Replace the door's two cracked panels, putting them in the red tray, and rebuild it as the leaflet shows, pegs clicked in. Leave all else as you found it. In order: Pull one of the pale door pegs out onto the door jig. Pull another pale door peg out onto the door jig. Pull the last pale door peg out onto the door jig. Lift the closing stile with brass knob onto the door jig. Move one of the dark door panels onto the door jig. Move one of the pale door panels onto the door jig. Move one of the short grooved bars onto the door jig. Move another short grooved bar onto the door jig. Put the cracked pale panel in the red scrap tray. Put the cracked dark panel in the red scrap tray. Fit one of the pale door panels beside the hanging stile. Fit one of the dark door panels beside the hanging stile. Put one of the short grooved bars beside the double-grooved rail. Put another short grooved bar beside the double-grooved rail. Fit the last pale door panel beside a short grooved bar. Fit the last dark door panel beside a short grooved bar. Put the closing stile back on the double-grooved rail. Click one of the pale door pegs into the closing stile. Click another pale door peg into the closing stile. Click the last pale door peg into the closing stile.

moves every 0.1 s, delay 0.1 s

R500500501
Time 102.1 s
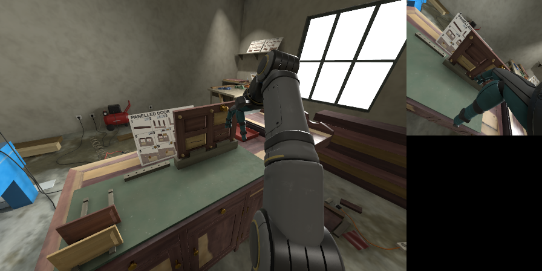C527 R525551356500600500464500593081t513490603i518589604m503590605e526555274 E479527

R500499501
R500496501e500496500
R500491500e500491500
R500486500e500485499
R500481501e500481499
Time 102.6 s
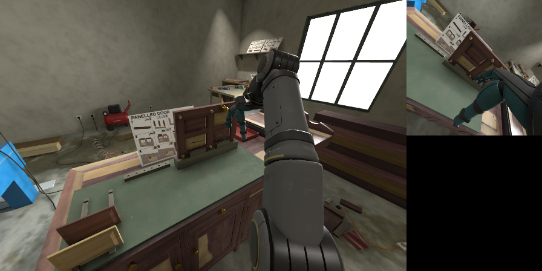C527 R525551356500600500464500593081t513490603i518589604m503590605e526555275 E479527

R500477501e500477500
R500473501e500475503
R501469501e500476506
R501471501e500476505
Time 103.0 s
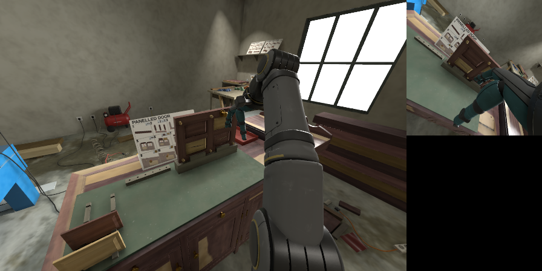C527 R525551356500600500464500593081t513490603i518589604m503590605e526554275 E479527

R500474501e500476502
R500476500e500476499
R500475501e500476500
R500474501e500475501
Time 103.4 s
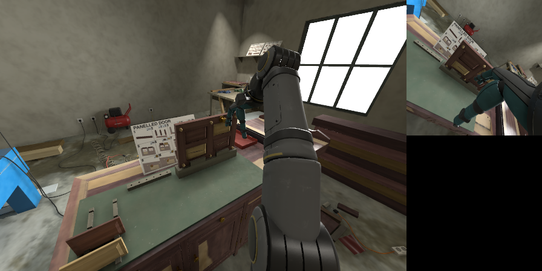C527 R525549356500600500464500593081t513490603i518589604m503590605e526555276 E479527

R500476501e500475499
R500475501e500475500
R500476501e500475499
R500474501e500475501
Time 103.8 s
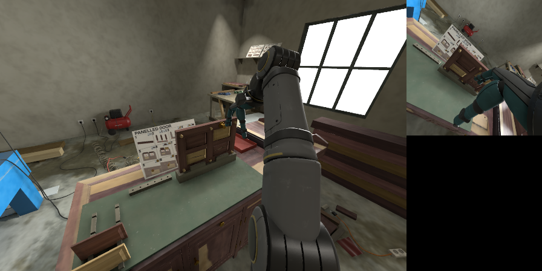C527 R525549356500600500465500593081t513490603i518589604m503590605e526554276 E479527

R500475501e500475499
R500476500e500475499
R500477501e500475499
R500475501e500476500
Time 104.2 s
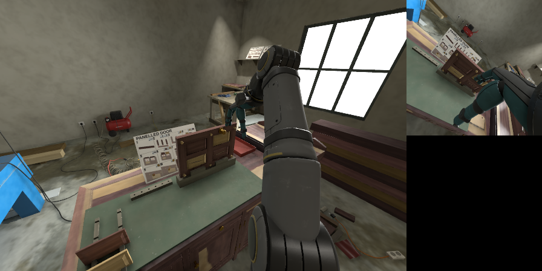C527 R525549356500600500464500593081t513490603i518589604m503590605e526555276 E479527

R500475501e500475500
R500474501e500475500
R501474500e500475500
R501475501e500475500
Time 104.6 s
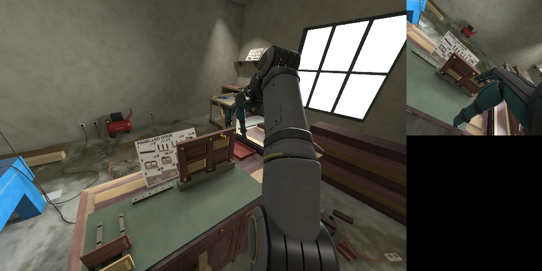C527 R525549356500600500464500593081t513490603i518589604m503590605e526555276 E479527

R500476501e500475499
R500476501e500475499
R500475501e500475500
R500475501e500475499
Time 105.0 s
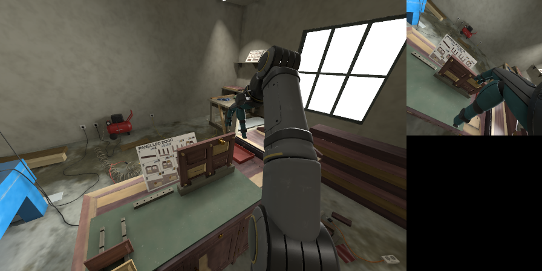C527 R525549356500600500464500593081t513490603i518589604m503590605e526554276 E479527

R500475501e500475500
R500476501e500475499
R501475501e500475500
R500475501e500475499
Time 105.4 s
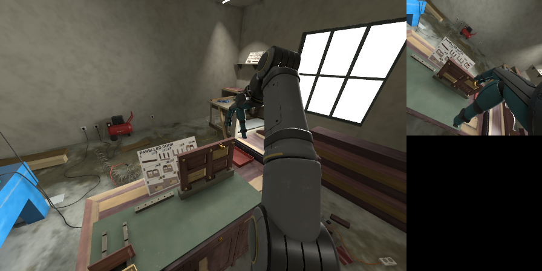C527 R525549356500600500464500593081t513490603i518589604m503590605e526555276 E479527

R500477501e500474498
R500481500e500474494
R501485500e500480495
R500490501e500487497
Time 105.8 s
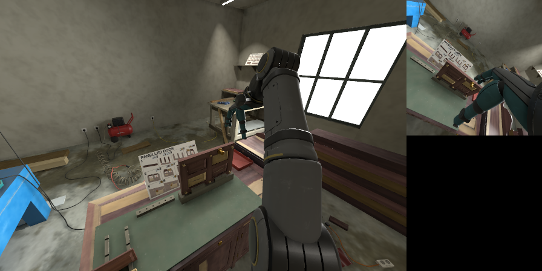C527 R525550356500600500464500593081t513490603i518589604m503590605e526555275 E479527

hold
hold
hold
hold
B502496503
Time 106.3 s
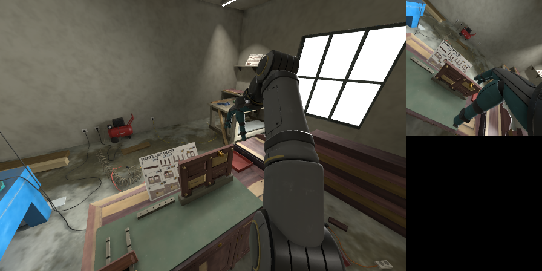C527 R525551356500600500464500593081t513490603i518589604m503590605e526555274 E479527

B508485511
R502500502 B516472522
B524460532
B529452538
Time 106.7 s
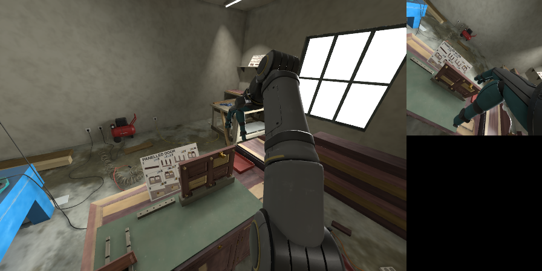C527 R525551356500600501464500593081t513490603i518589604m503590605e527555276 E479527

B530450540
B527453537
B522461531
B515473522
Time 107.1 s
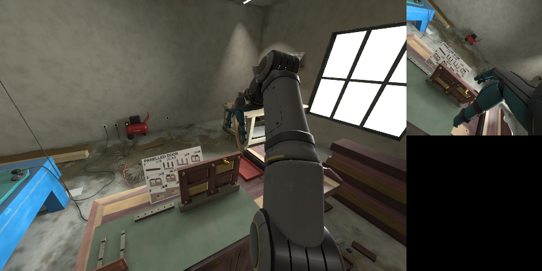C527 R525551356500600500464500593081t513490603i518589604m503590605e526555274 E479527

B508488510
hold
hold
hold
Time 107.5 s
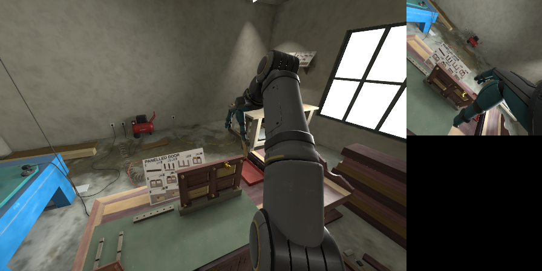C527 R525551356500600500464500593081t513490603i518589604m503590605e526555274 E479527

hold
hold
hold
E502502
E519516
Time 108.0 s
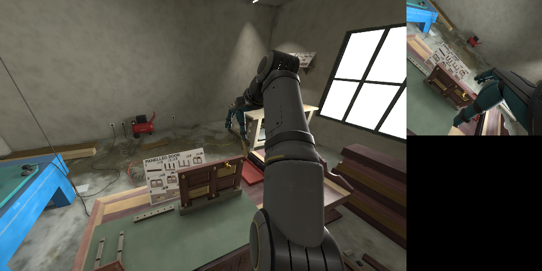C527 R525551356500600500464500593081t513490603i518589604m503590605e526555274 E479527

E546539
E572560
E580568
E565555
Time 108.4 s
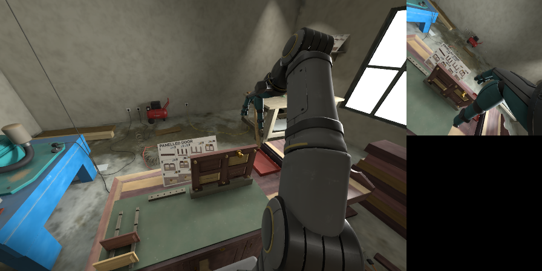C534 R542548352500600500478500597081t513490603i518589604m503590605e533552271 E487534

hold
hold
hold
hold
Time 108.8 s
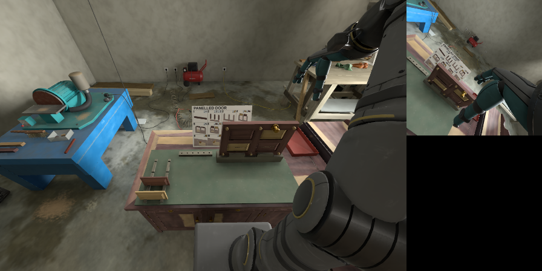C544 R569545341500600500500500600081t513490603i518589604m503590605e541548264 E500545

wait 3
R501501502
R504503506501502501500
R508508514502505502500
R514514523504509503500
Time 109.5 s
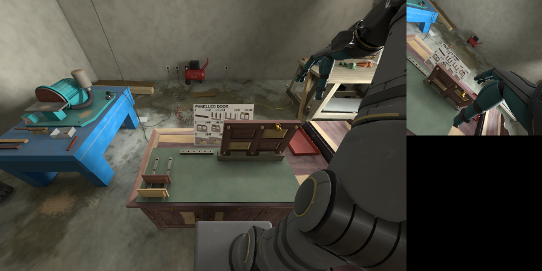C545 R570545341500600500501500600081t513490603i518589604m503590605e541548264 E500545

R520522532506513504500
R527529538508517506500
R533536543510521507500
R539544545512524507500
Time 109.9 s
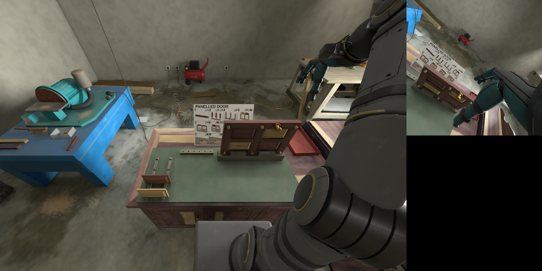C545 R576552351495600507515494599081t513490603i518589604m503590605e542548266 E500545

R543551544514526507500
R547557540515528507500
R549562533517530508500
R549566525518531507500
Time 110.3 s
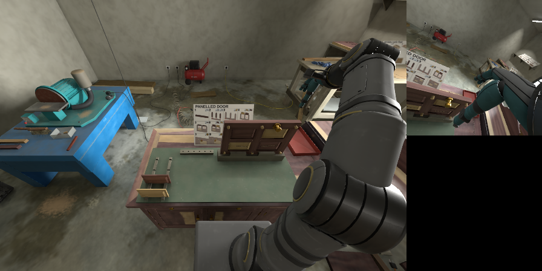C545 R588566365491597522541484590081t513490603i518589604m503590605e544549269 E500545

R548568515519530506500
R544568505519529505500
R540565494519528503500
R534561485519527502500
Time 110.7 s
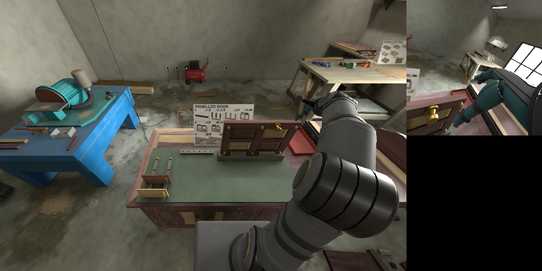C545 R605589374494589545572473564081t513490603i518589604m503590605e545550272 E500545

R528556477519524501500
R521549472518521500500
R514541470517517500500
R508534470515514499500
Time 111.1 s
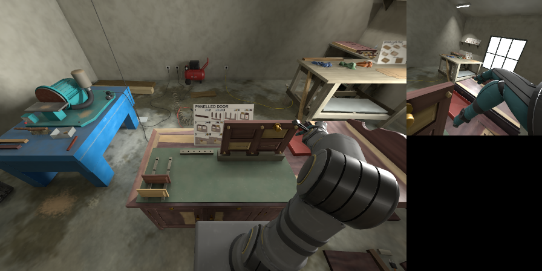C545 R618612368511575566589463527081t513490603i518589604m503590605e549551274 E500545

R505527471513512498500
R502520475510509498500
R500514480508507499500
R500509486505504499500
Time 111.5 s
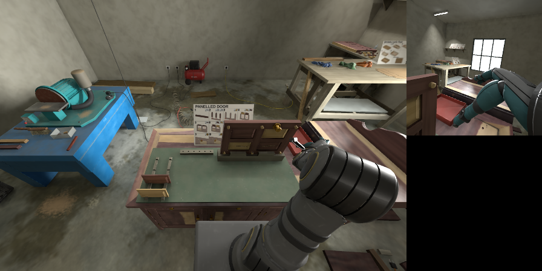C545 R621622359522563574591459508081t513490603i518589604m503590605e551552276 E500545

R500505493503503500500
hold
R500500500
hold
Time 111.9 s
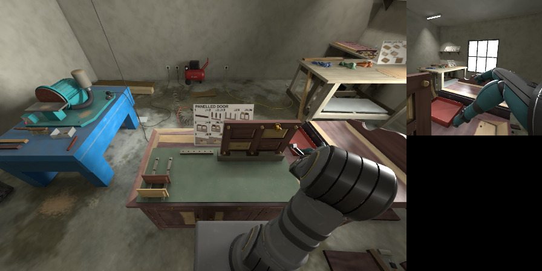C545 R621625354527558577591458500081t513490603i518589604m503590605e552552277 E500545

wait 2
Ri498500500m500490501
Ri497500500m500463490
Ri496500500m501451470
Ri497500500m502463462
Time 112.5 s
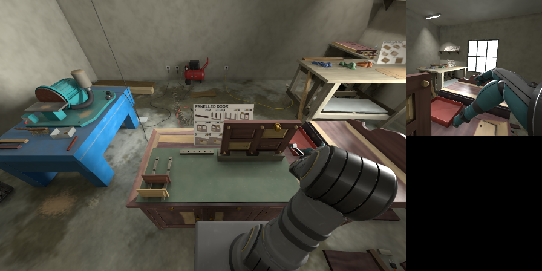C545 R621624354527558577591458500080t513490603i516589604m503575605e552552277 E500545

Rm501483471
Ri499500500
Rm500498494
Rm500499495
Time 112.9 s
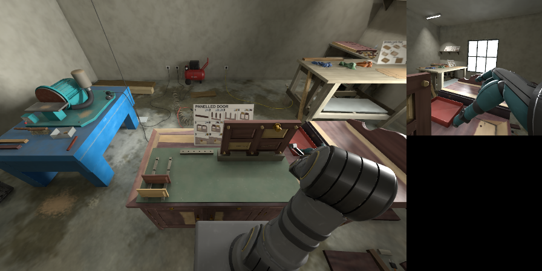C545 R621624354527558577591458500061t513489603i513589604m505537567e552552277 E500545

R500500505t500505501i500495501
R500500514t500510501i500489501
R500500522t500512501i500489501
R500500526t500513500i500488500
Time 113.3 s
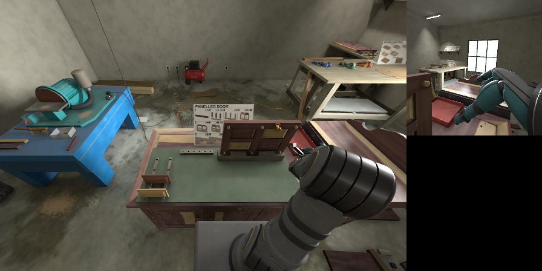C545 R621624355527558577591458500056t513492604i513585605m505536562e552552278 E500545

R500500527500499499500t500512500i500487500
R499500527t500512500i500488500
R500500527t500513500i500488500
R499500527t500511500i500495500
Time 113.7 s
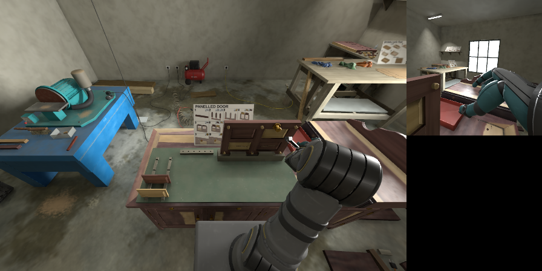C545 R621625365527558577591458500030t513509605i513567605m505536562e554554283 E500545

R500500527t500507500i500495500
R500499527t500502500
R500499525t500502499i500496499
R500500524t501512497i501486497m501501498
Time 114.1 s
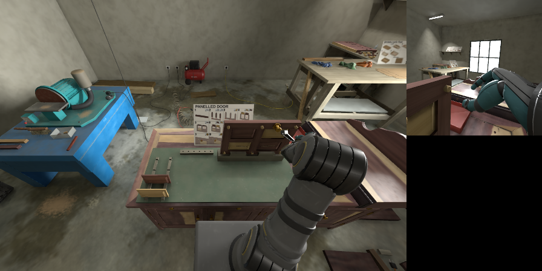C545 R621625375527558577591458500016t513519605i513560605m505536562e555557288 E500545

R500500519t500503499i500497499m500501500
R500500511t501510498i501491498m500500499
Rt499494502i499507502m500500502
Rm500500501
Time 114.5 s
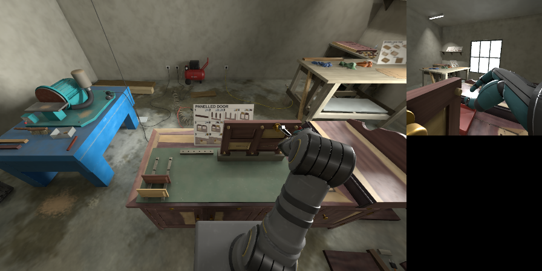C545 R621625381527558577591458500007t513526603i514553604m505537561e556560292 E500545

hold
Rt500497500
hold
hold
hold
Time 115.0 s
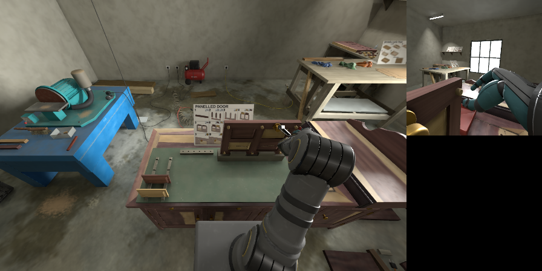C545 R621625382527558577591458500015t513520605i513559606m505537562e556560292 E500545

hold
R501500507
R501500513
R500500517
R500500516
R500499510
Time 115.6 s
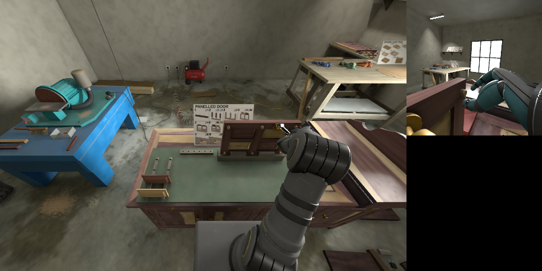C545 R621625385527558577591458500015t513520604i513559606m505537562e556561294 E500545

hold
hold
hold
Rt500505500i500494500
R500500501
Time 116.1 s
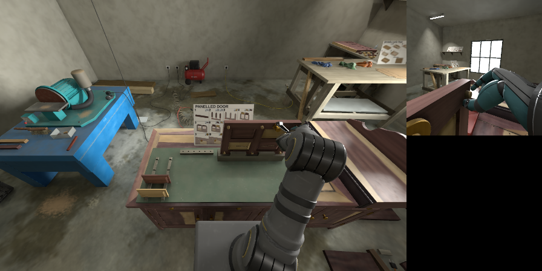C545 R621625388527558577591458500015t513520604i513559606m505537562e557562296 E500545

Rt500505500i500493500
Rt500504500i501493500
Rt500504500i501493500
Rt500499500
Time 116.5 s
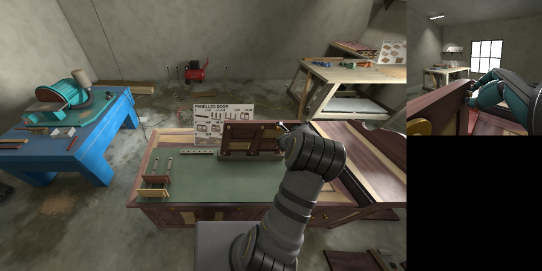C545 R621625388527558577591458500006t513525604i513551606m505537562e557562296 E500545

Rt501510497i502488495m500500499
Rt502521492i504479490m500500497
Rt503529487i505472484
Ri506474485m500500497
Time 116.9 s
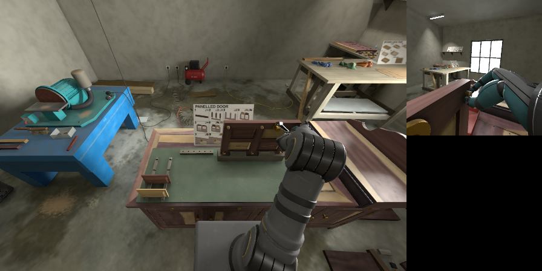C545 R621625388527558577591458500003t513526604i513548605m505537561e557562296 E500545

Ri506473485m500500497
Rt504528487
Rm500500497
hold
hold
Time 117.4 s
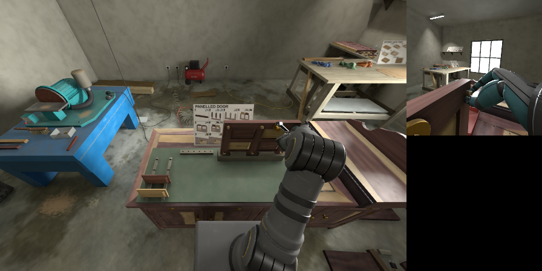C545 R621625388527558577591458500002t513527604i513548605m505537556e557562296 E500545

Rm500500498
hold
hold
Rm500501498
hold
R500498500
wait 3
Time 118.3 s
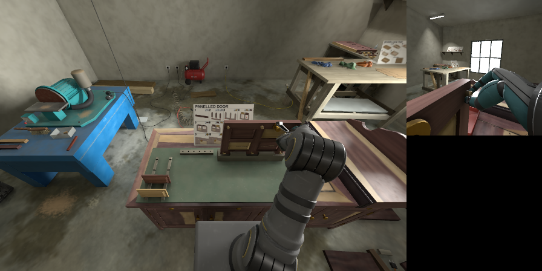C545 R621625388527558577591458500003t513527604i513548605m505538553e557562296 E500545

R499499496
R499499492
R499499490
R500499490
R500500491
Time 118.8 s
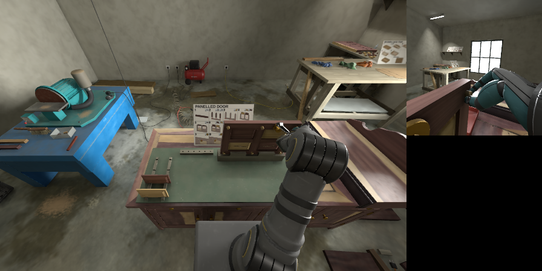C545 R621625386527558577591458500003t513527604i513548605m505538553e556561294 E500545

R500500491
R500500492
hold
hold
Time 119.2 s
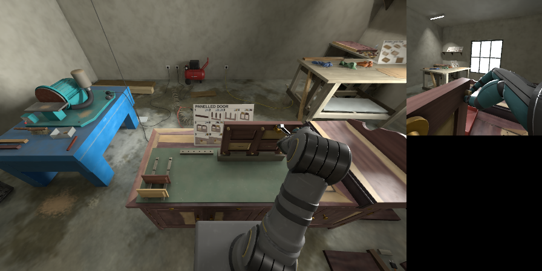C545 R620625384527558577591458501003t515527604i513548605m505538553e556561293 E500545

hold
R501498494
hold
R501499494
R500499494
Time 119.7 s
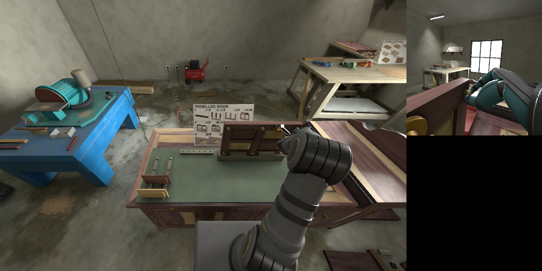C545 R620625384526558577591458501003t515527604i513548605m505538553e556560293 E500545

hold
hold
hold
Rt501525489i505476488
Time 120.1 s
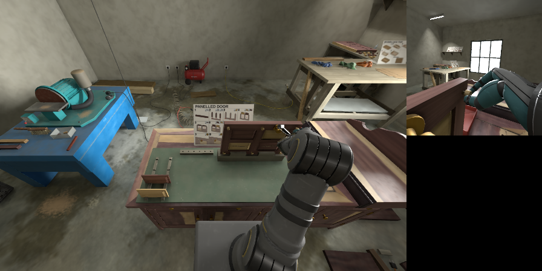C545 R620625383527558577591458501003t515527604i513548605m505538553e556560293 E500545

R501499498t500521492i504480491
R501499494t499518493i503482492
R501499489t499516495i503484494
R501499486t499514495i502485494
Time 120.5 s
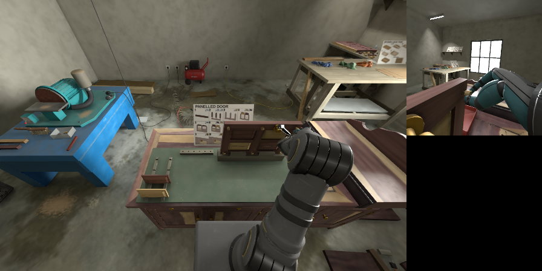C545 R620625383527558577591458501003t514527604i513548605m505538553e556560292 E500545

R500499486t501513496i500486495
R500500492t503512496i500487495
Rt504511497i501488495
hold
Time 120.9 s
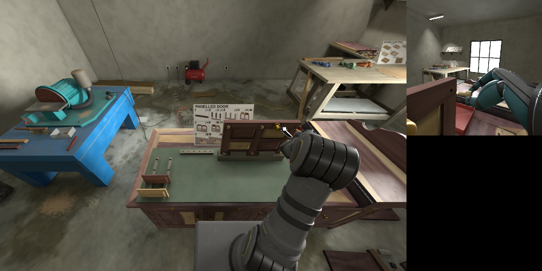C545 R621624378527558577591458500004t511527604i514549606m505538553e556558290 E500545

Rt503511497i502489496
Rt502511497
hold
hold
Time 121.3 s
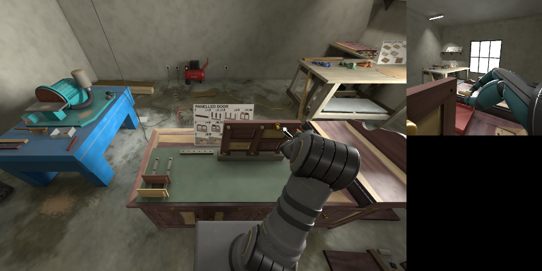C545 R621624378527558577591458500004t513526604i514548605m505538553e556558290 E500545

R500501500
Ri501490497
hold
R501500501
hold
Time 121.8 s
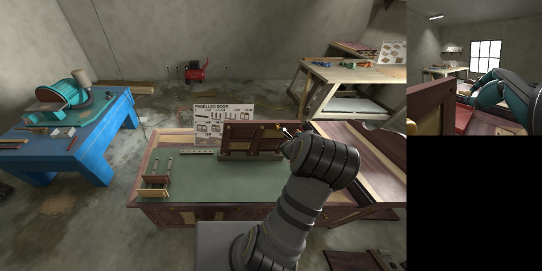C545 R621625378527558577591458500004t513527604i513549606m505538553e556558290 E500545

hold
hold
R490512498498498498500t501509497
R479525496496495495500i502490496
R464533495494492492500t500508498i502490497
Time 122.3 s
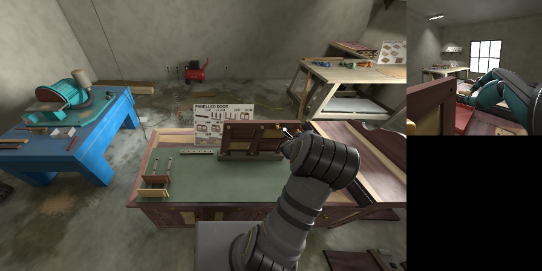C545 R621625378527558577591458500004t513527604i513549606m505538553e556558290 E500545

R454531497494490490500
R443522499493488488500t500508498i501491497
R435513501492487487500
R430506501491486486500
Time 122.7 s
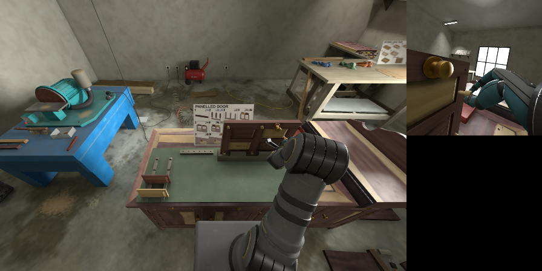C545 R608635376525561575585449512004t513527604i514549606m505538553e554560294 E500545

R429504501491487486500
R429504502491486487500t501508498
R429504503491486487500i502492498
R429504502490486487500
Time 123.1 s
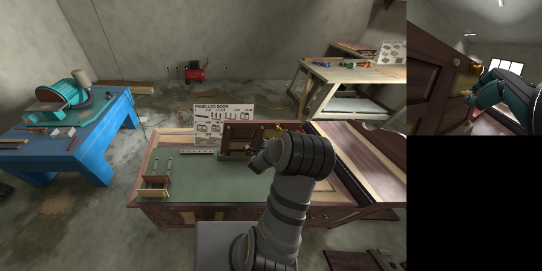C545 R583638377524565572572438532004t513527604i513549606m505538553e546558294 E500545

R429505502491486486500i501492497m500500501
R429505502491486486500
R430505502491486487500
R430504502491487487500
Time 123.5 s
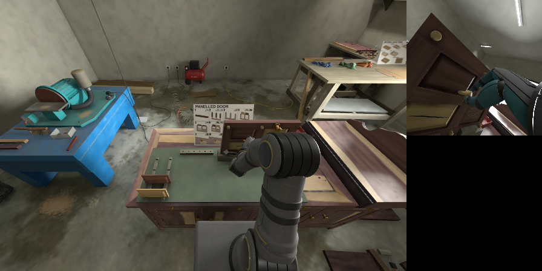C545 R557640377523569569553432550004t513527604i514549606m505538553e539558294 E500545

R429504502491486487500
R431506504490485485500
R435510507489483484500
R448516512488482482500
